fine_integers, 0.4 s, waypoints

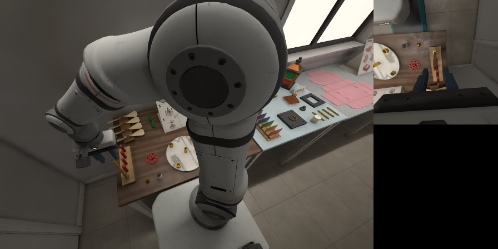R 309 306 257, 1 3 -100, 0 100 3, 34. Base. Camera -5 123 728, 59 -22 -78, -36 -93 0
30909,30644,25692,-72,31322,395,3351,0,0,0

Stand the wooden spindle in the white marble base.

31026,30666,17795,-73,31415,421,3351,2,-2,3
